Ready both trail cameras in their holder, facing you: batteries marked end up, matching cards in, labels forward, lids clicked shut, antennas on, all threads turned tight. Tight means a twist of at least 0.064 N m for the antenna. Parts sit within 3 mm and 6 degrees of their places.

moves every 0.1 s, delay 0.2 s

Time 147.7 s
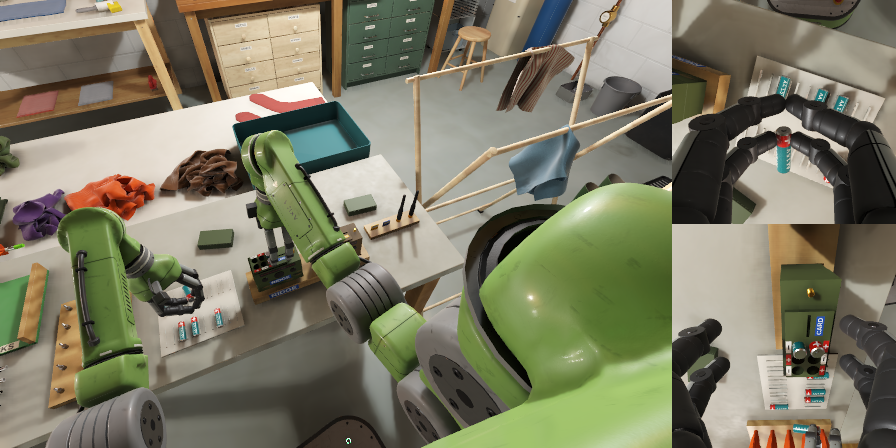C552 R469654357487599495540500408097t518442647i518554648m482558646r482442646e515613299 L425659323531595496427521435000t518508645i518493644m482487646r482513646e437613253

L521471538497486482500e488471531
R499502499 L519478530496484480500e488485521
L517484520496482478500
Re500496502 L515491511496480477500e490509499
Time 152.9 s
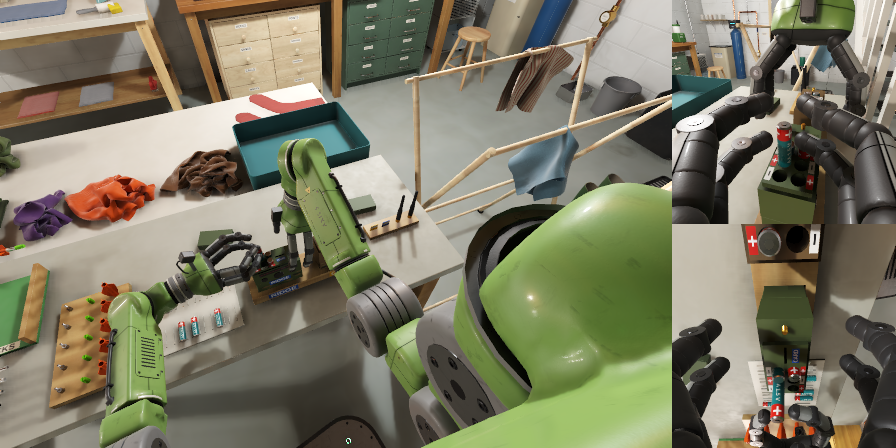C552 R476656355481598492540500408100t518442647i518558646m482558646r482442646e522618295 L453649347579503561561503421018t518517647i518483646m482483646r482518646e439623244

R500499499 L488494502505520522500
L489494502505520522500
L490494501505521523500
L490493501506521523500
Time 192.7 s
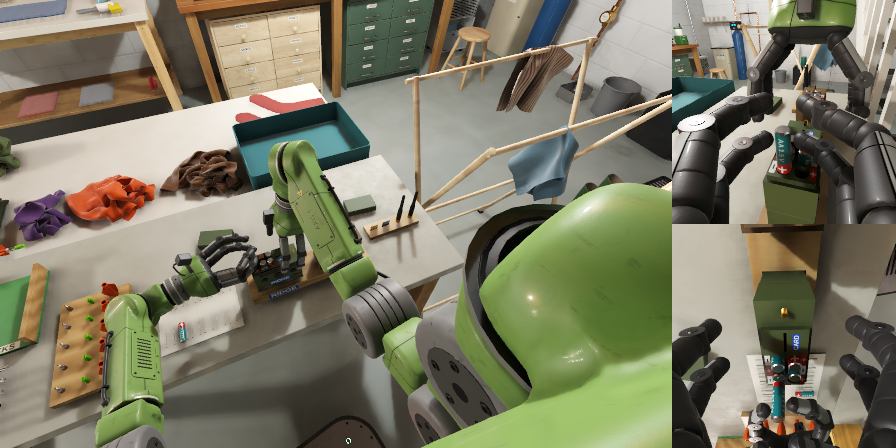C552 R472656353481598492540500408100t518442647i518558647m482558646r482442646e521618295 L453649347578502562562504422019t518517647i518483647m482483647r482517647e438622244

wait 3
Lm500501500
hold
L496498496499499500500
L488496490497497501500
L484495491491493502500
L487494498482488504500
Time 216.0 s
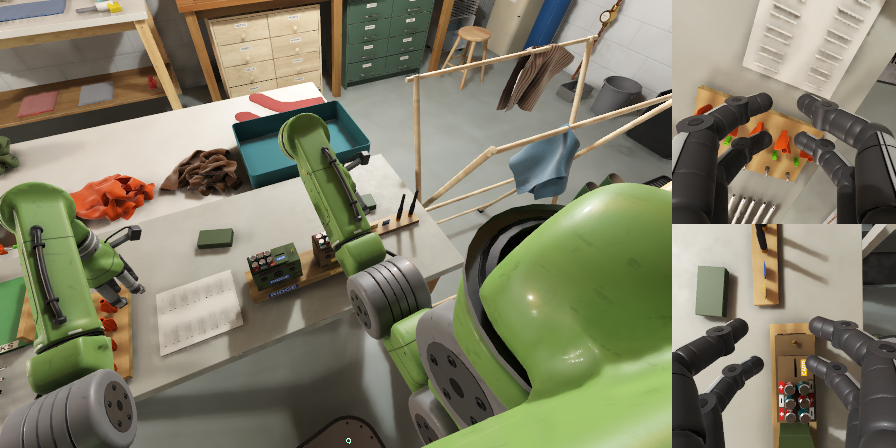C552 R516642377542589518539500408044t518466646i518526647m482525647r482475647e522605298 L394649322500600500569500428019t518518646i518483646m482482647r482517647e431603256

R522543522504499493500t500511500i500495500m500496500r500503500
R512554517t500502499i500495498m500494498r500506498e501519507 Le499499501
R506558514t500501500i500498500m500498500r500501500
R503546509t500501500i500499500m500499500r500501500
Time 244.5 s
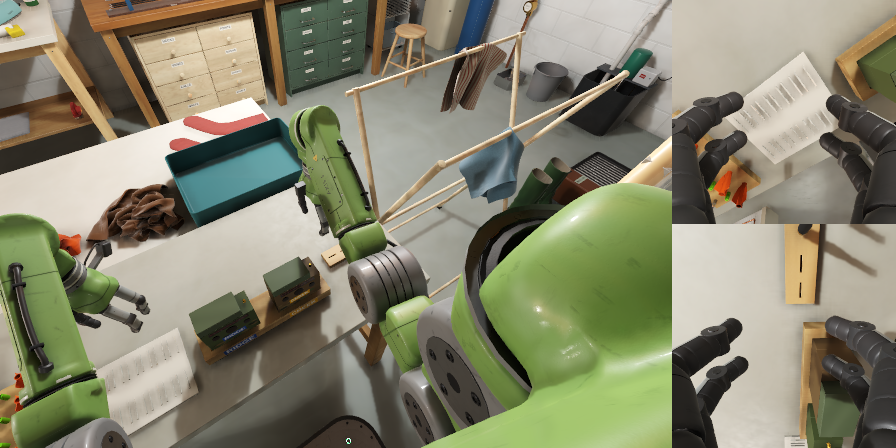C552 R494649374499600499555500416066t519459647i518541647m482542646r482459647e522606303 L393649307501600500600499497066t518541647i518459647m482459646r482541646e436604243

R524500544 L444500490500467502500
R514500526 L466500494500480501500
R505499508 L489499497501493501500
hold
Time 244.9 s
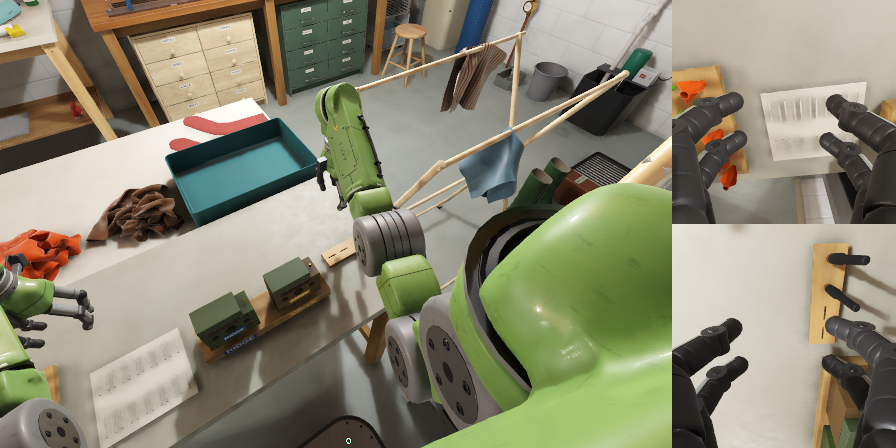C552 R505649393500600499555500416066t519459647i518541647m482542646r482459647e524602319 L369649302501600499589500545066t518541647i518459647m482459646r482541646e422598247

hold
hold
hold
L500501502
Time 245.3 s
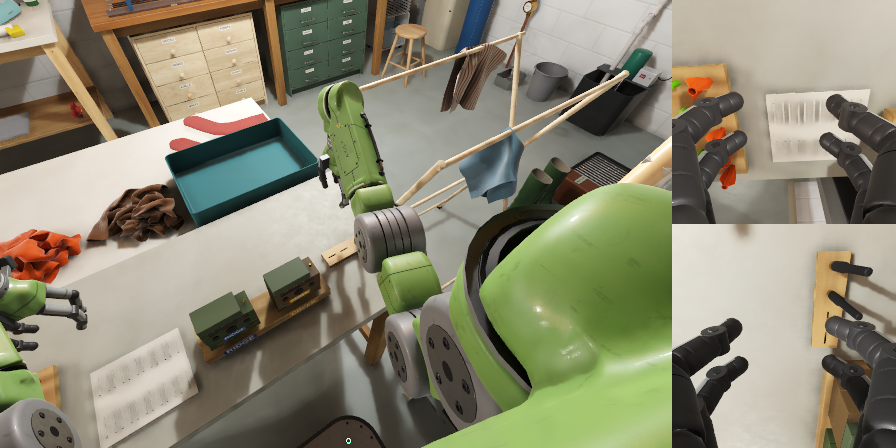C552 R505649394499600500555501416066t519459647i518541647m482542646r482459647e524601321 L368649302500600500588500547066t518541647i518459647m482459646r482541646e421598247

R499500500 L499501503
R499500499
L501500499
hold
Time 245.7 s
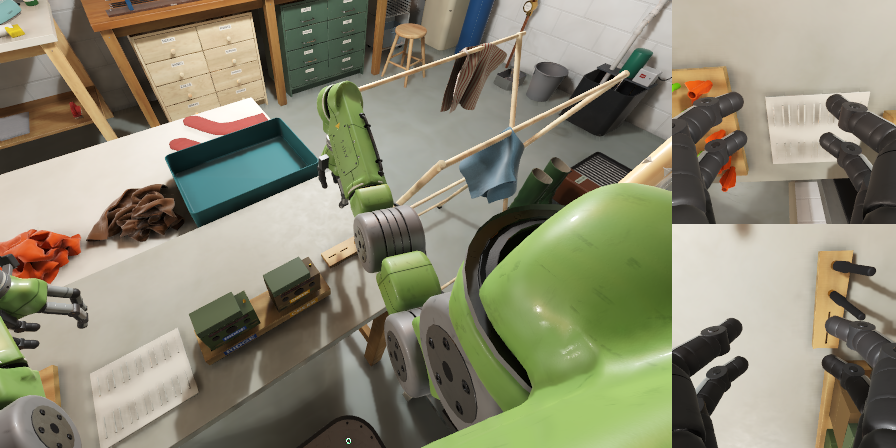C552 R505649394500600500555500416066t519459647i518541647m482542646r482459647e524601320 L367649303500600500588500547066t518541647i518459647m482459646r482541646e421598247

hold
B500499500
B494494500
B484485500
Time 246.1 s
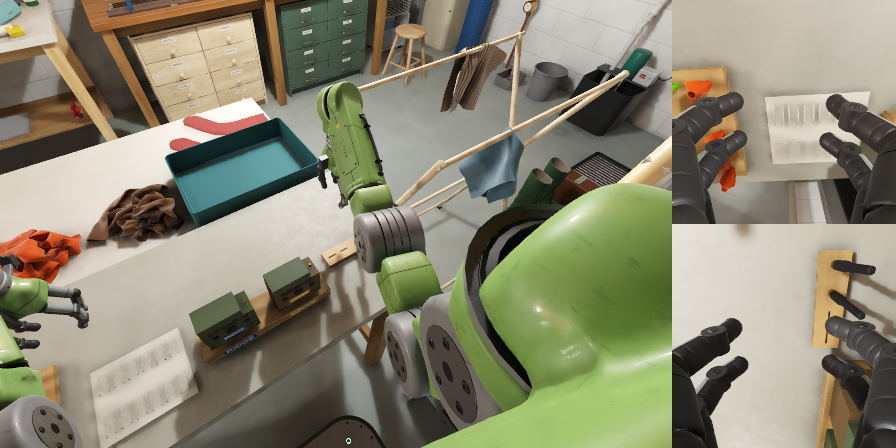C552 R504649394500600500555501416066t519459647i518541647m482542646r482459647e524601320 L367650303500600500588500547066t518541647i518459647m482459646r482541646e421598248

B473475500
B466468500
B464468500
B469473500
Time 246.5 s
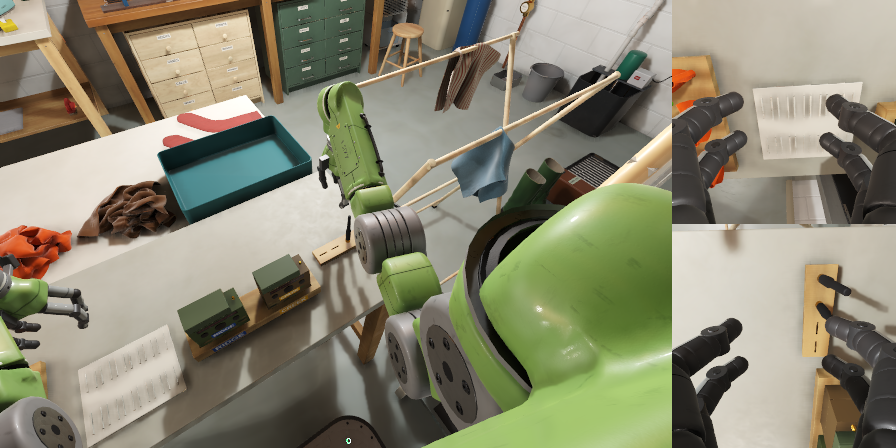C552 R506649394500600500555500416066t519459647i518541647m482542646r482459647e525601320 L369651302501600500588499547066t518541647i518459647m482459646r482541646e422598247

B480482500
hold
hold
hold
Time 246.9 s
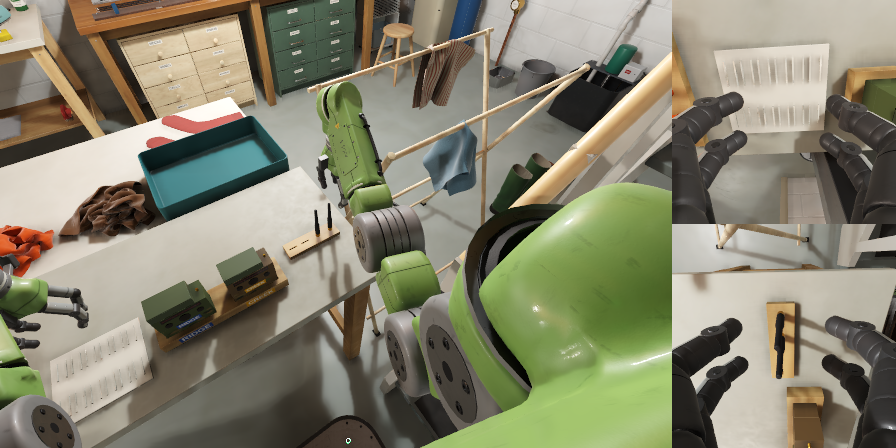C551 R502649395498600501555502416066t519459647i518541647m482542646r482459647e518602322 L365648304499600501588501547066t518541647i518459647m482459646r482541646e415598249

hold
hold
R510497496
hold
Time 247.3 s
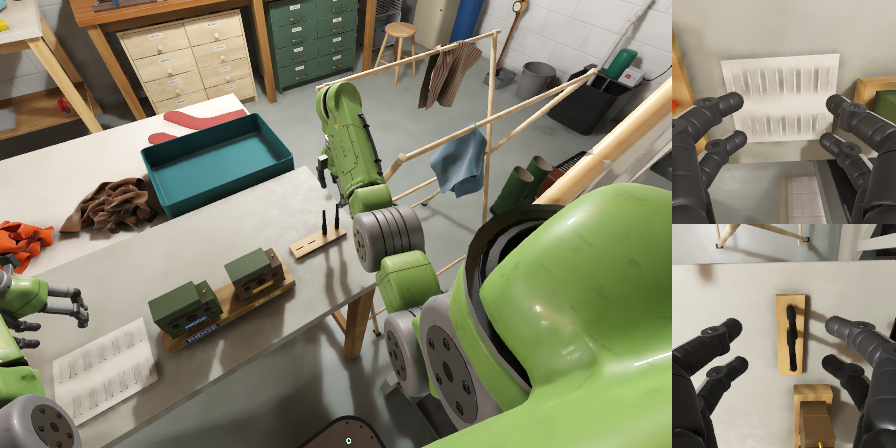C552 R506650394500600500555500416066t519459647i518541647m482542646r482459647e527601320 L369651303501600500588499547066t518541647i518459647m482459646r482541646e424598247

hold
hold
hold
R498508499t500503500i500497500m500497500r500503500
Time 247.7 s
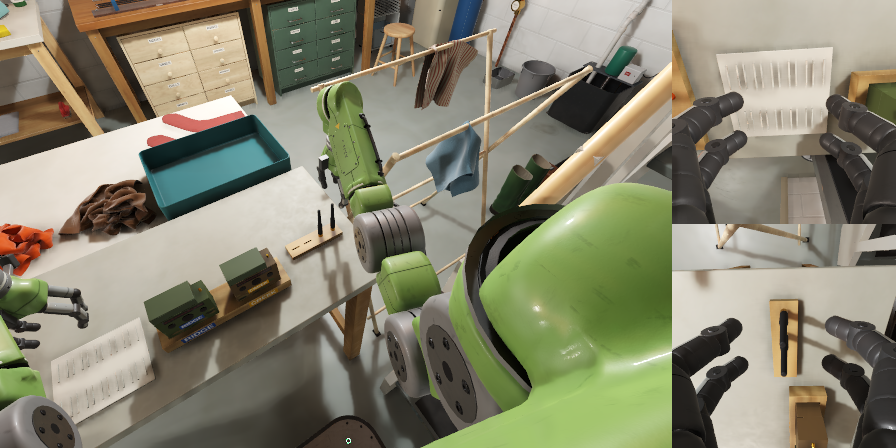C551 R504649395499600500555501416066t519459647i518541647m482542646r482459647e523601321 L367649303500600500588500547066t518541647i518459647m482459646r482541646e419598248

R500516497t500509500i500491500m500491500r500509500
R501522497500500500500t500512500i500488500m500488500r500512500
R500525499t500512500i500488500m500488500r500512500
R500531500t500512500i500488500m500488500r500512500
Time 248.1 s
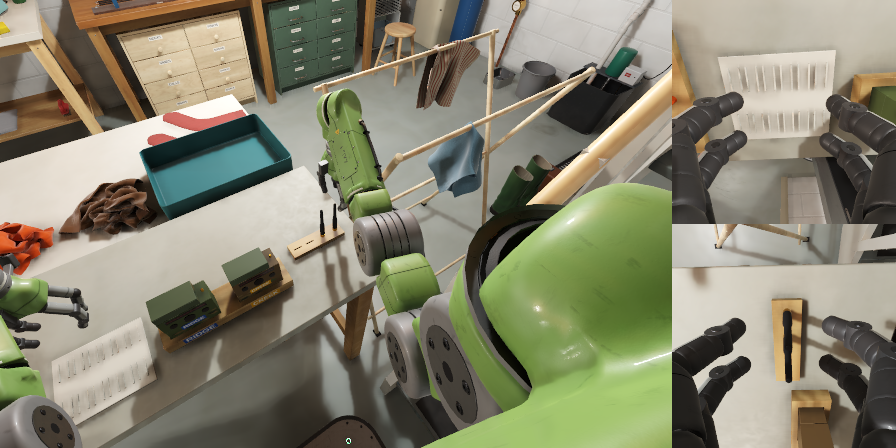C552 R504654394500600500555500416056t519464647i518537647m482537646r482464647e525603320 L368650303500600500588500547066t518541647i518459647m482459646r482541646e421598247

R500537500t500506500i500495500m500494500r500505500
R500539499t500504500i500495500m500495500r500505500
R501536499t500503499i500497499r500503499
R501521498t500509497i500488497m500489497r500512497
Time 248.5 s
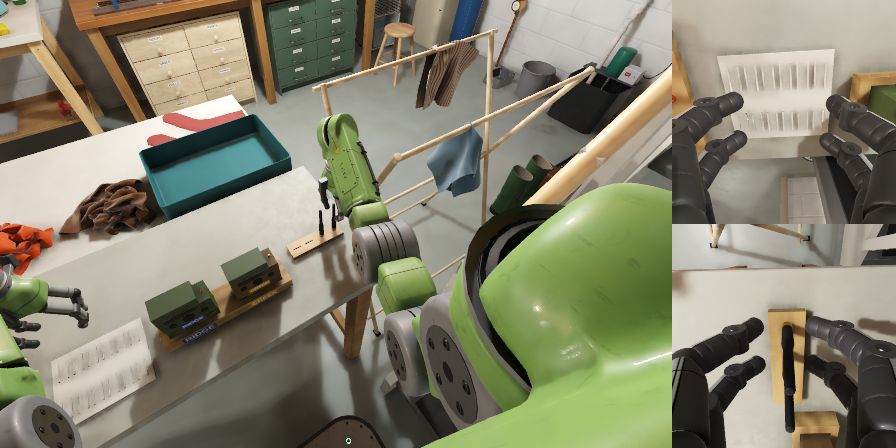C552 R504670395500600500555500416033t519477647i518525647m482525646r482475647e524610320 L367650303500600500588500547066t518541647i518459647m482459646r482541646e421598248

R501505498t500502500i500498500m500499500r500502500
Rt500498501m500500501
hold
hold
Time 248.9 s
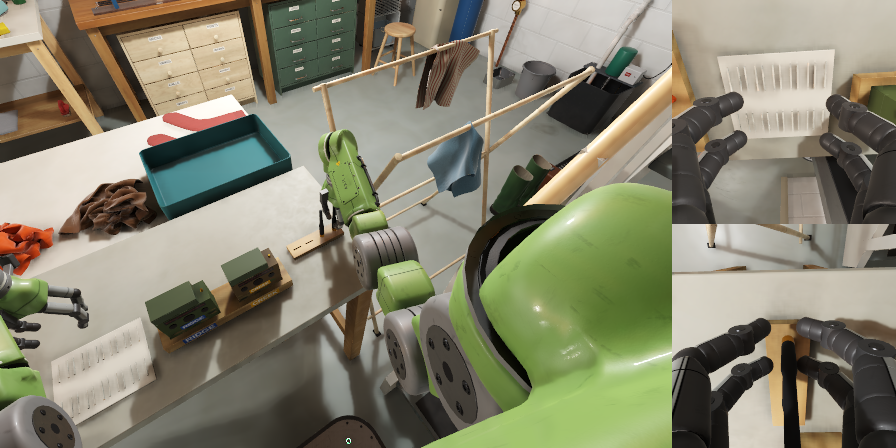C552 R504677394500600500555500416021t519482646i518519645m482520645r482482645e524614319 L367650303500600500588500547066t518541647i518459647m482459646r482541646e421598247

hold
R501499499r500499500
R502498498
hold
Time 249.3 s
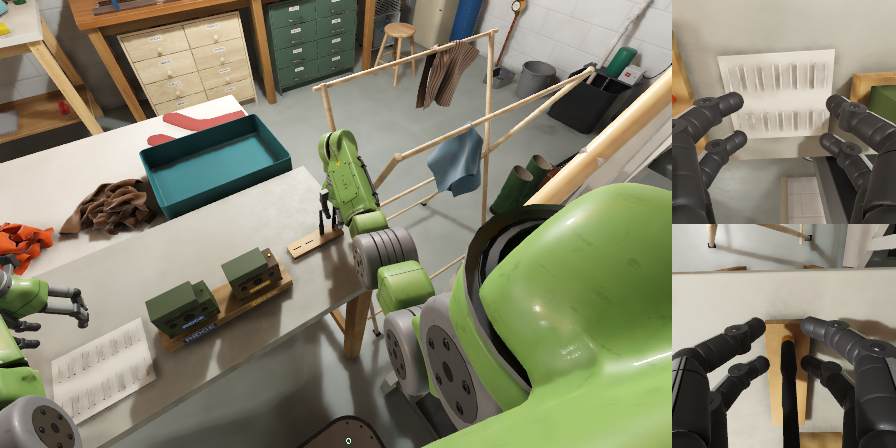C552 R504677395500600500555500416027t519478647i518522646m482522647r482479646e524614319 L367650303500600500588500547066t518541647i518459647m482459646r482541646e421598248

R501499498500500499500
hold
hold
R501499499t500506500i500495500m500494500r500505500
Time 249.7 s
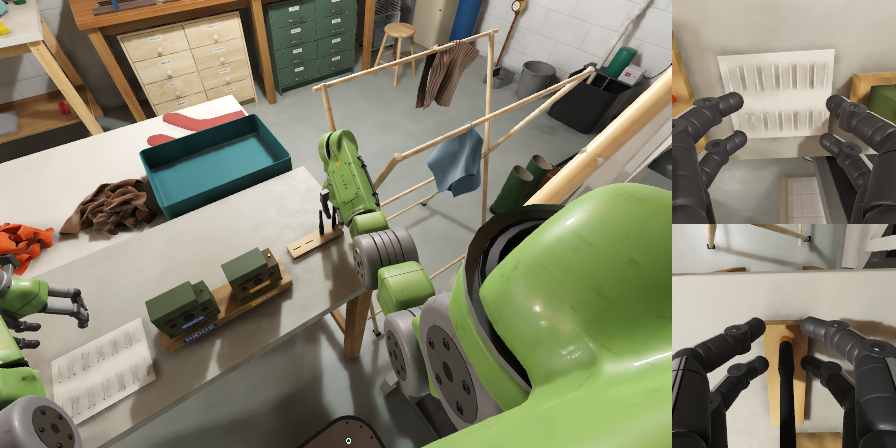C552 R504677394501600500555500416028t519478647i518522646m482522647r482478646e524614319 L367650303500600500588500547066t518541647i518459647m482459646r482541646e421598248

R502499498500500501500i500490500m500489500r500510500
Rt500506499i500493500m500494499r500510500
Rt500506500i500495500m500494500r500505500
Rt500502499i500498499m500497499r500501499
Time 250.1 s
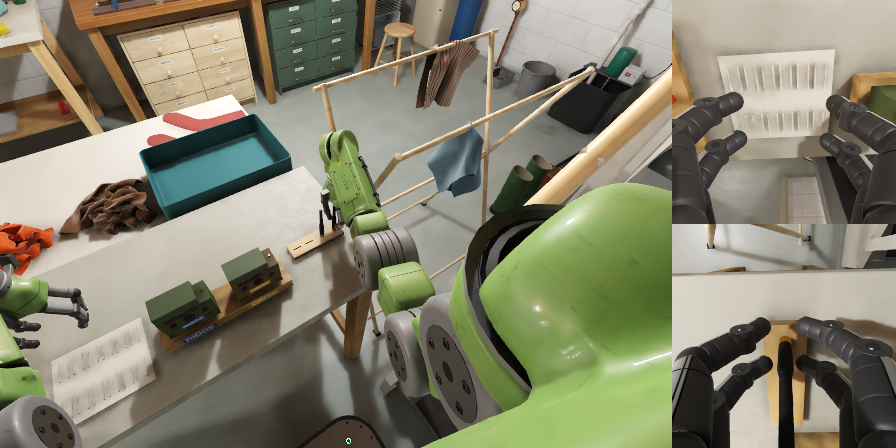C552 R505677394500600500555500416017t519483647i518516647m482516647r482484647e524614319 L367650303500600500588500547066t518541647i518459647m482459646r482541646e421598247

R501500499t500504498i500494497m500492497r500505497
Rt500504498i500493497m500491496r500507497
Ri500493498m500491497r500508498
Ri500496499
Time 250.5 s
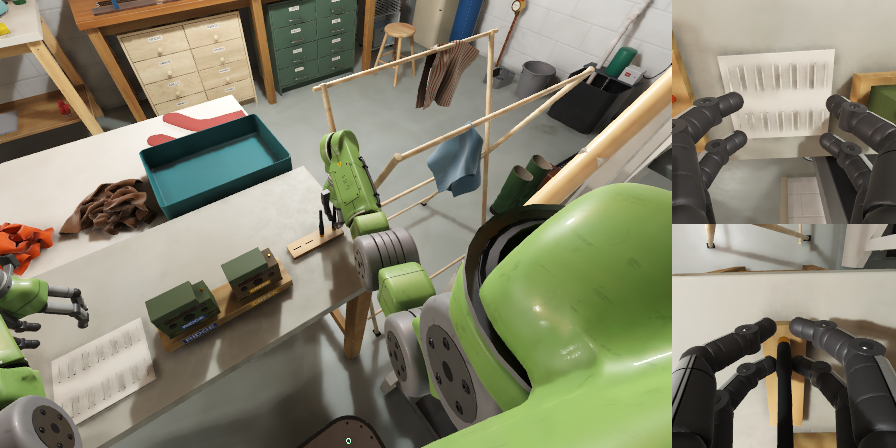C552 R505677394500600500555500416007t519488645i518511645m482513646r482487646e525614319 L367650303500600500588500547066t518541647i518459647m482459646r482541646e421598248

R500497499t500501500r500507498
R500487498r500507497
R501474498
R501458499
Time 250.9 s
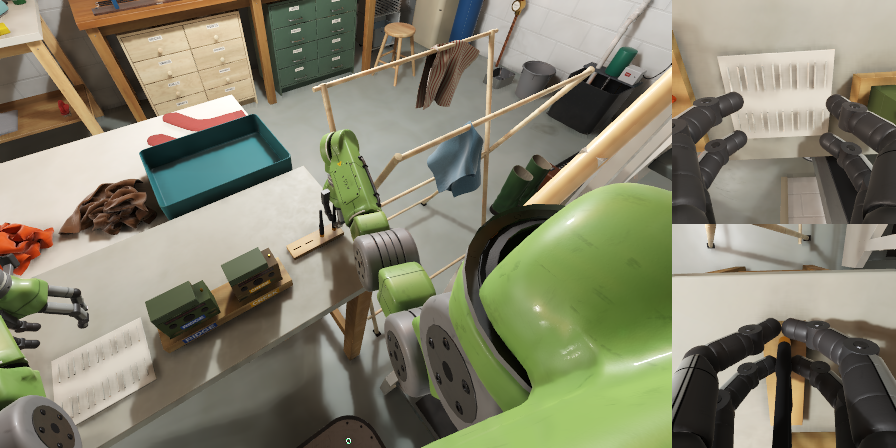C552 R505676394500600500555500416000t519490645i518506644m482512646r482487646e525614319 L367650303500600500588500547066t518541647i518459647m482459646r482541646e421598248

R500444499
R498439497
R492444494499497500500
R474465485499488499500
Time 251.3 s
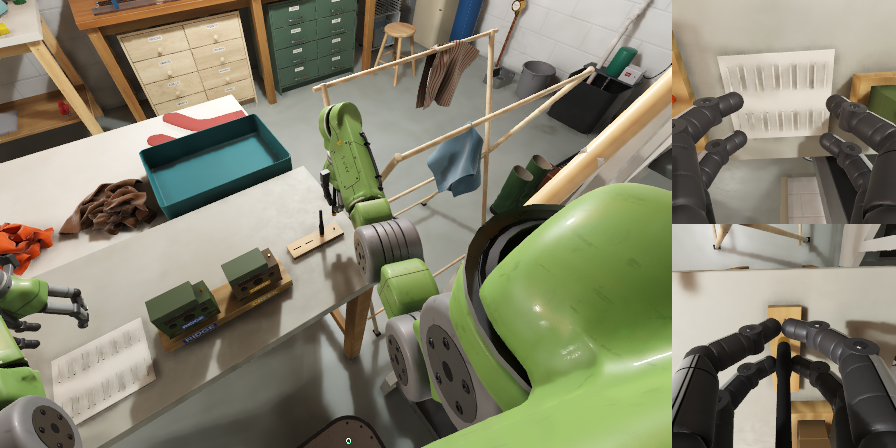C552 R505657394500600501555501416000t519491645i518506644m482512646r482487646e524608319 L367650303500600500588500547066t518541647i518459647m482459646r482541646e421598247

R456487475499479499500
R448498469499475500500
R447499469500475500500
R447500469500475500500
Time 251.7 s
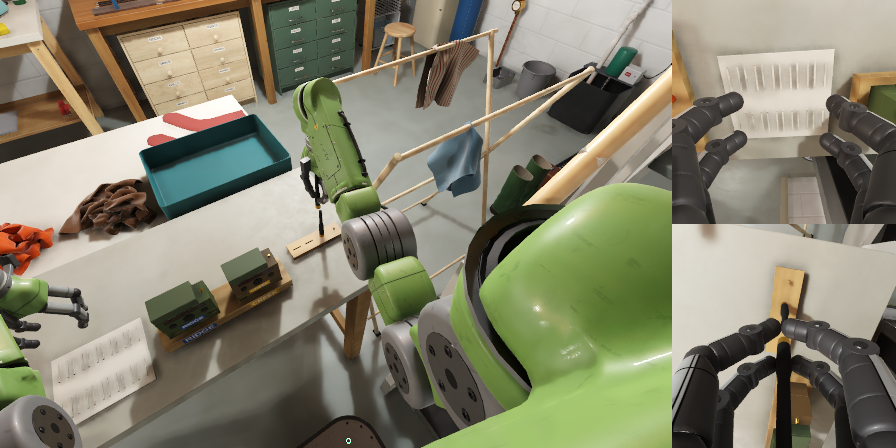C552 R491644386500600500572500430000t519491645i518506644m482512646r482487646e519600317 L367650303500600500588500547066t518541647i518459647m482459646r482541646e420598248

R448500469499475501500
R449499469499475501500
R449499469500475501500
R449500468500475501500 L501499499
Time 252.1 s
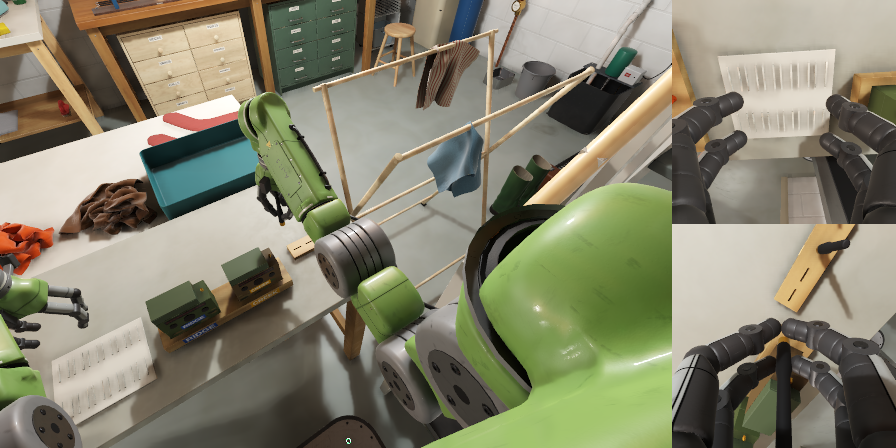C552 R468645373501600500593499463000t519491645i518506644m482512646r482487646e511599311 L367650303500600500588500547066t518541647i518459647m482459646r482541646e421598248

R449500467500475501500
R453500463500475500500
R456500459500475501500
R461500455500475501500
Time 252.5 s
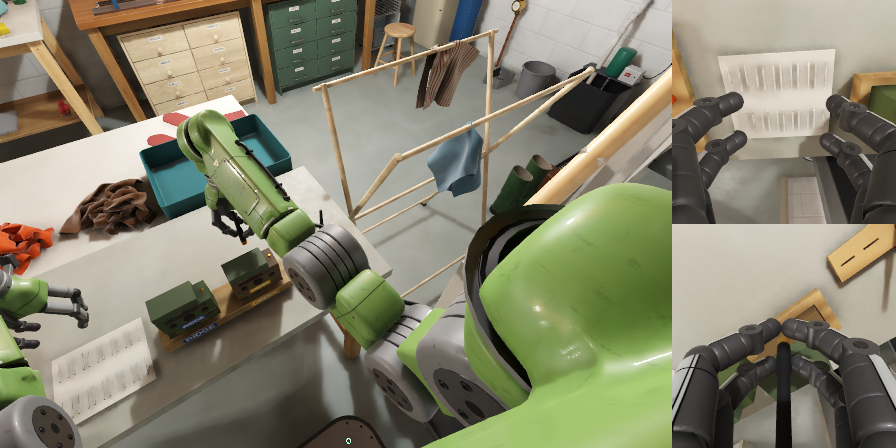C552 R445645359501600500600499501000t519491645i518506644m482512646r482487646e500598306 L367650303500600500588500547066t518541647i518459647m482459646r482541646e421598248

R467501453500476501500e486496481 Le499501502
R474503458499480501500
R481505467499485500500
R490506482500492500500
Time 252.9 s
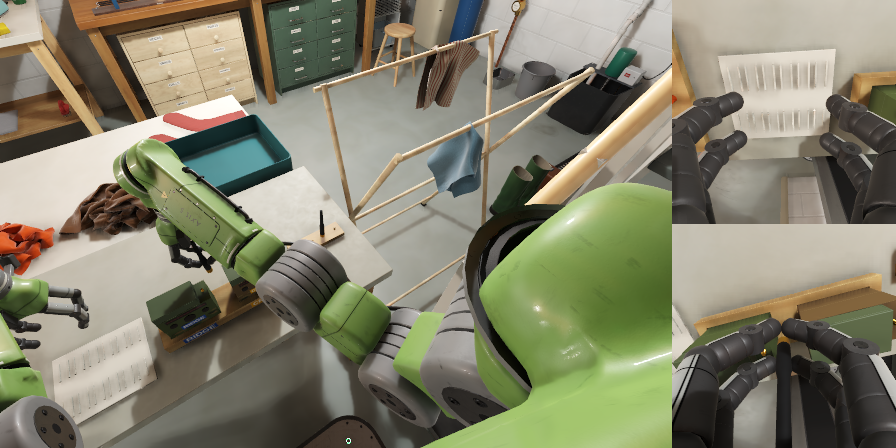C552 R428646339500600500593500537000t519491645i518506644m482512646r482487646e492597298 L368650303500600500588500547066t518541647i518459647m482459646r482541646e421599248

R498506494
R502504500
hold
R502499500500500501500
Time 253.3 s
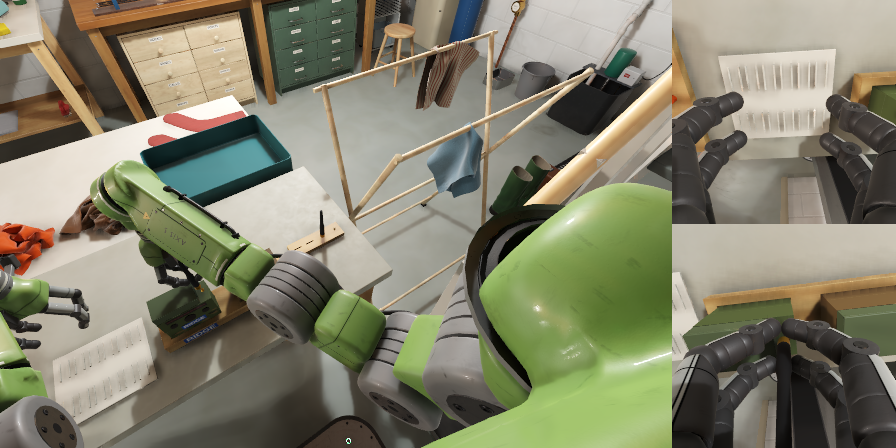C552 R424649332501600500588499547000t519491645i518506644m482512646r482487646e490597294 L368650303500600500588500547066t518541647i518459647m482459646r482541646e421599248

hold
hold
hold
hold
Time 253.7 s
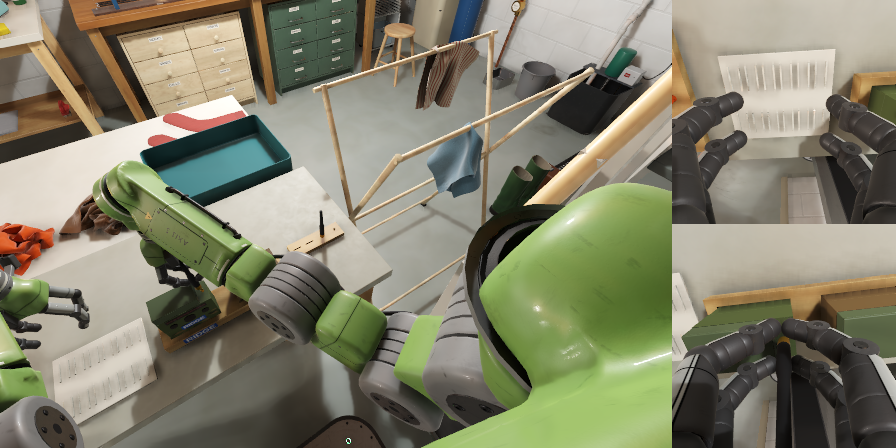C552 R424649333500600500588500547000t519491645i518506644m482512646r482487646e490598294 L368650303500600500588500547066t518541647i518459647m482459646r482541646e421599248

R502499500
R503499500
R503499500
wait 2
R504501499
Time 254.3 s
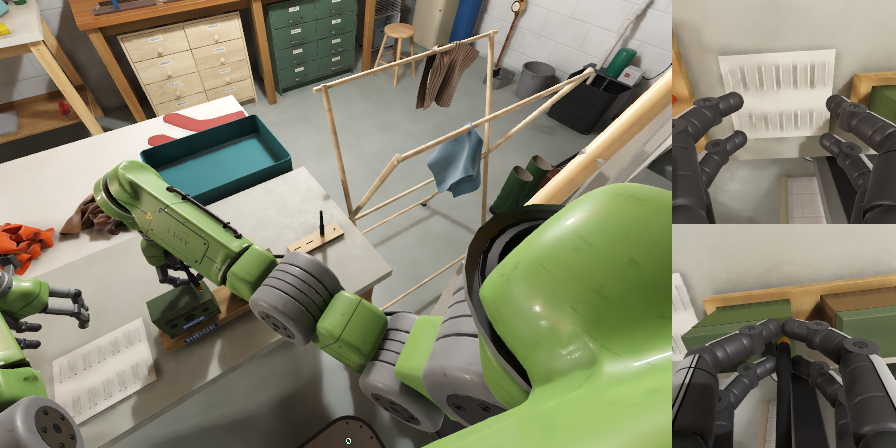C552 R424649333500600500588500547000t519491645i518506644m482512646r482487646e491598294 L368650303500600500588500547066t518541647i518459647m482459646r482541646e421599248

R505502499
R504503499
R503504500
R502505500
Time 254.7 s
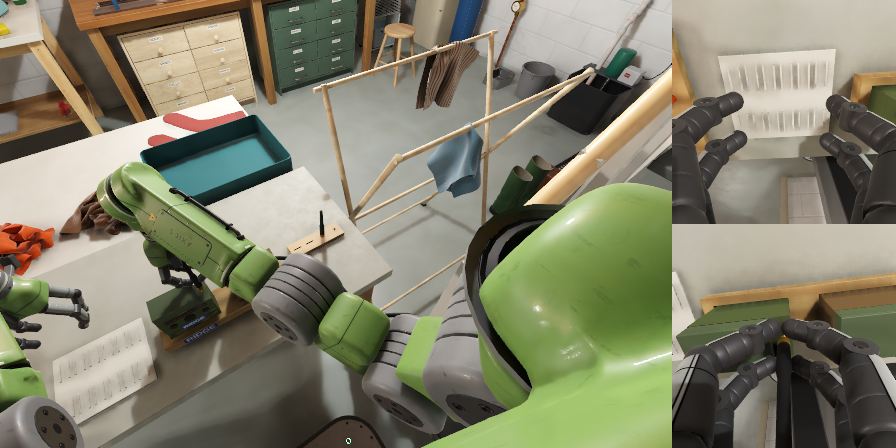C552 R425650333500600500588500547000t519491645i518506644m482512646r482487646e491599293 L368650303500600500588500547066t518541647i518459647m482459646r482541646e421599248

R502505499
R502504499
hold
hold
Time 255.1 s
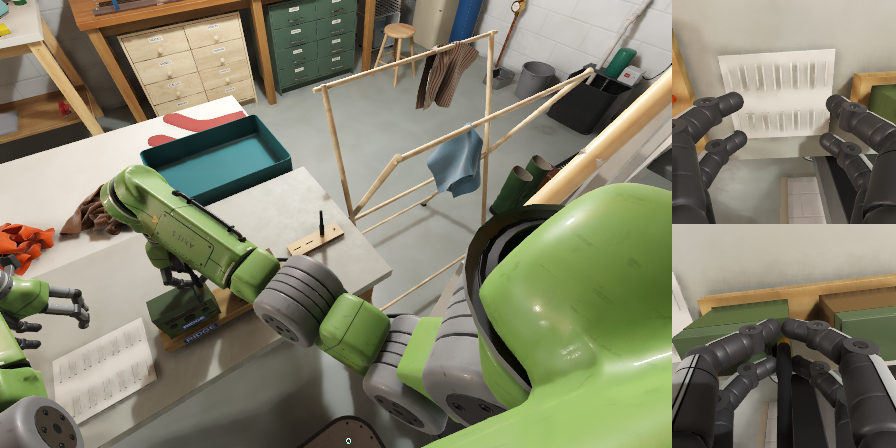C552 R425651333500600500588500547000t519491645i518506644m482512646r482487645e491600294 L367650303500600500588500547066t518541647i518459647m482459646r482541646e421599248

R501503499
R501501499
R502496499
R502494499
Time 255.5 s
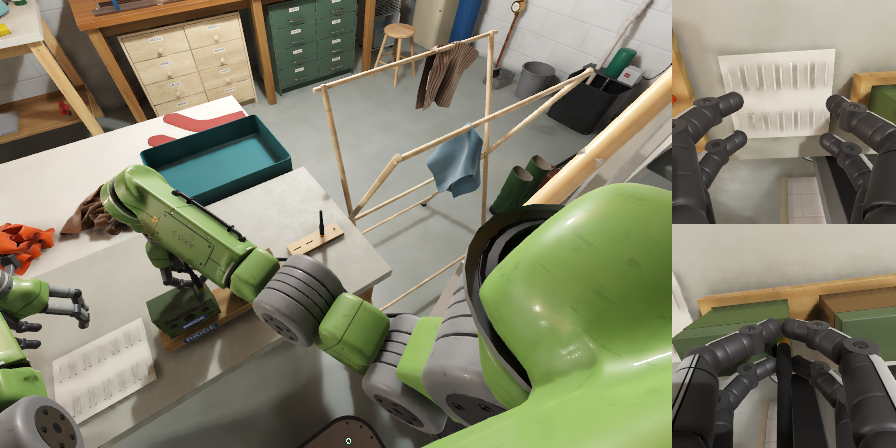C551 R425651333500600500588500547000t519491645i518506644m482512646r482487645e491600294 L367650303500600500588500547066t518541647i518459647m482459646r482541646e421599248

hold
hold
hold
hold
R501499499
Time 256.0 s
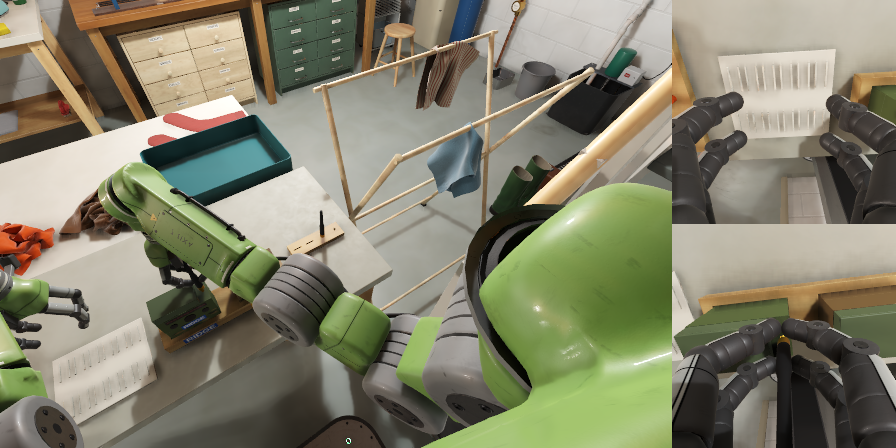C552 R425650333500600500588500547000t519491645i518506644m482512646r482487646e492599293 L368650303500600500588500547066t518541647i518459647m482459646r482541646e421599248

R501500499
R501502499
R502503499
R502504499
R502504499
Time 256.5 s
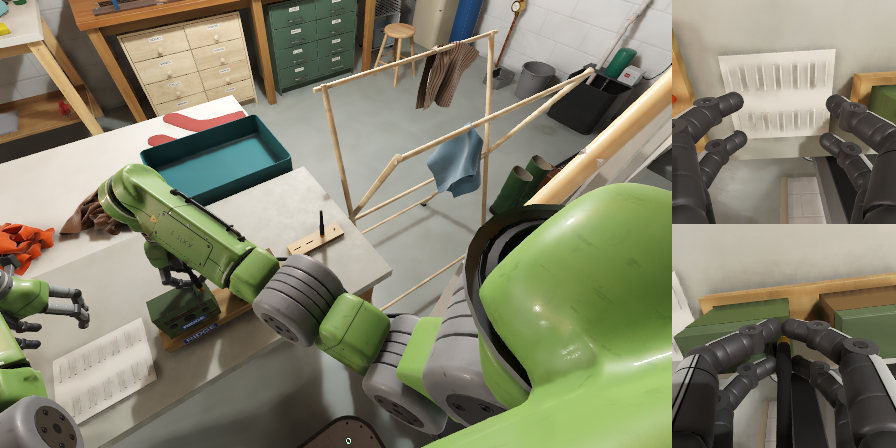C552 R425651332500600500588500547000t519491645i518506644m482512646r482487646e491599293 L368650303500600500588500547066t518541647i518459647m482459646r482541646e421599248

R501503499
hold
hold
R505500501500523500500
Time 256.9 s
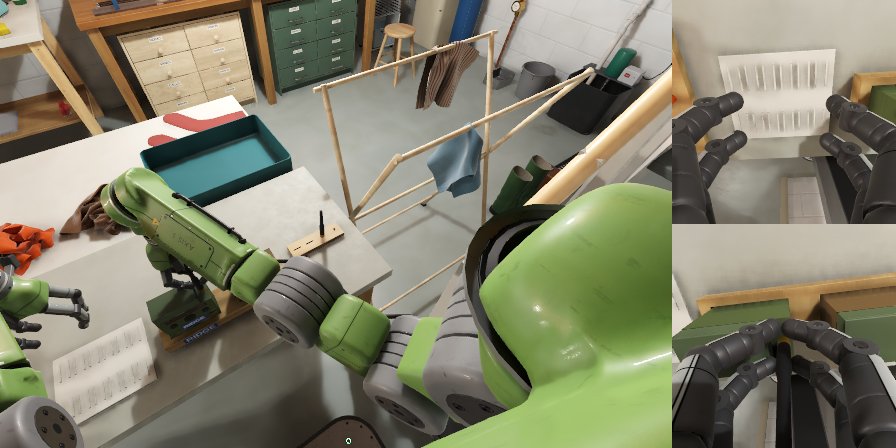C552 R425652332500600500588500547000t519491645i518506644m482512646r482487646e491600293 L367650303500600500588500547066t518541647i518459647m482459646r482541646e421599248

R508500502500547500500
R509500501500555500500
R510500499500555500500
R509500497500555500500
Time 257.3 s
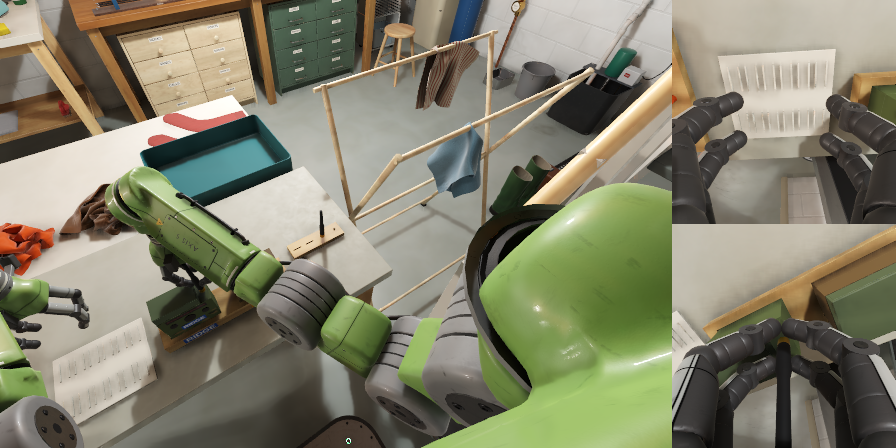C552 R427652333500600500600500503000t519491645i518506644m482512646r482487646e492602293 L368650303500600500588500547066t518541647i518459647m482459646r482541646e421599248

R508500496500556500500
R507500494500556500500
R505500493500551500500
R503500496500532499500
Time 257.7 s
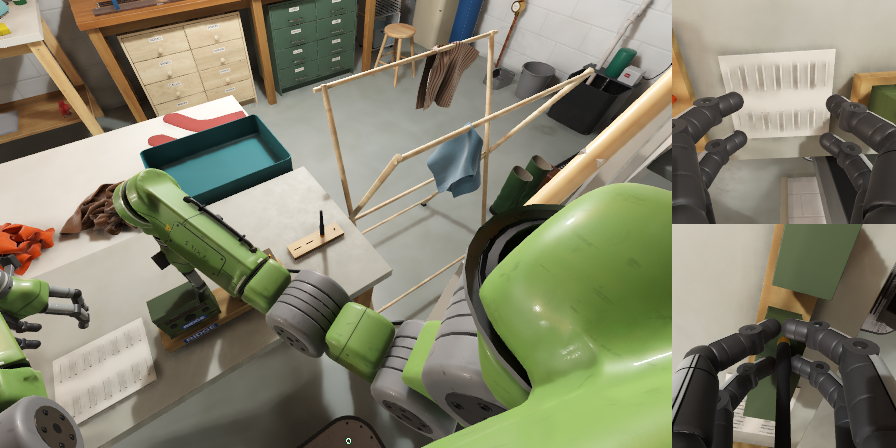C552 R430652331500600500569500427000t519491645i518506644m482512646r482487646e494608293 L367650303500600500588500547066t518541647i518459647m482459646r482541646e421599248

hold
R502499499500501500500
hold
R502500500
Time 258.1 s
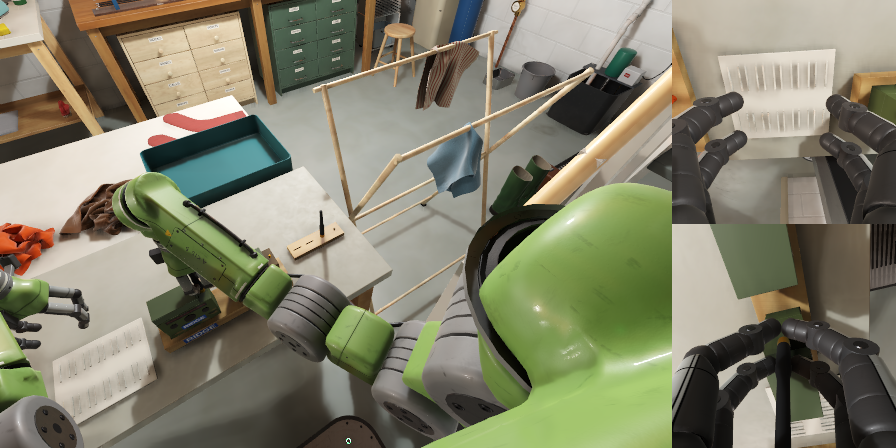C552 R431652330500600500536500407000t519491645i518506644m482512646r482487646e495611292 L367650303500600500588500547066t518541647i518459647m482459646r482541646e421599248

Rm500493497 Lt500497500i500503500m500503500r500497500
Rt500497500i500504501m500497498r500504499 Lt500492500i500508500m500508500r500492500
Rt500492501i500511502m500505499r500497500 Lt500488500i500512500m500512500r500488500
Rt500488502i500515503m500510501r500492501 Lt500488500i500512500m500512500r500488500
Rm500510501r500491501 Lt500488500i500512500m500512500r500488500
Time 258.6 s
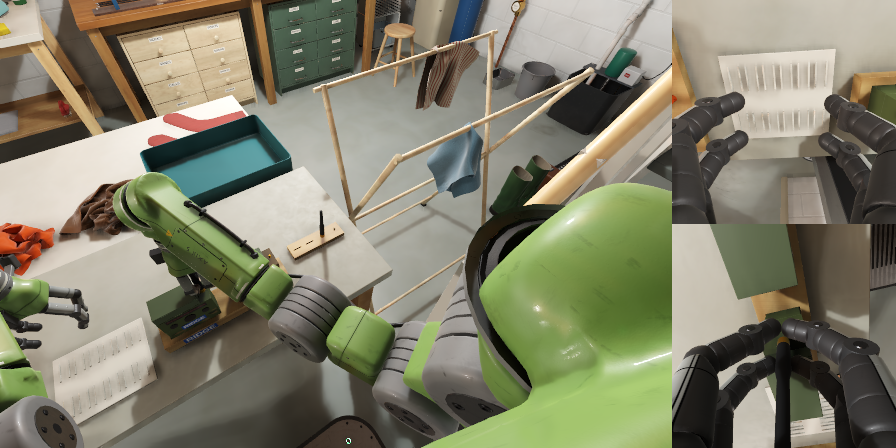C552 R431652330500600500536500407000t519490645i518506644m482512646r482486646e495611292 L368650303500600500588500547061t518538647i518462647m482462647r482538646e421599248

Lt500495499i500506499m500506499r500494499
Rm500503500r500497500 Lt500485495i500521493m500521493r500479493
Ri500502500 Lt500498500i500503500m500503500r500497500
Ri500501500 Lt500491498i500512497m500512497r500488497
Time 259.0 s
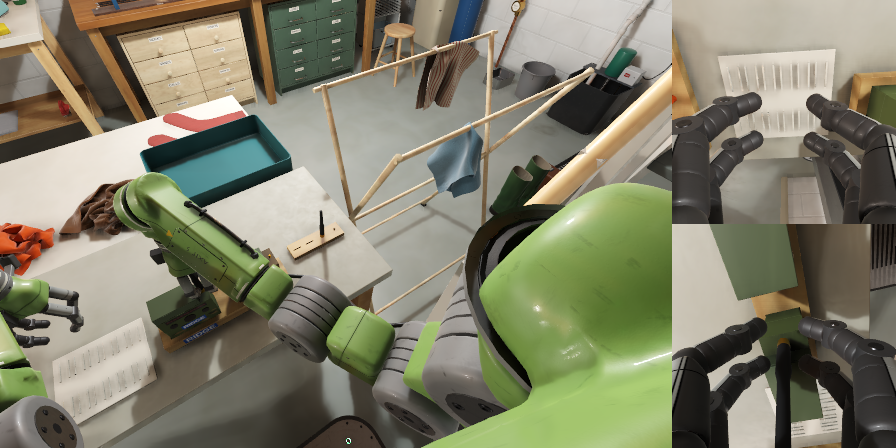C552 R431653330500600500536500407025t519479647i518520646m482521647r482479647e495611292 L367650303500600500588500547033t518524647i518475646m482475646r482525646e421599248

Lt500505502i500493503m500493503r500507503
Lm500495502r500505502
hold
L504499503t500502501
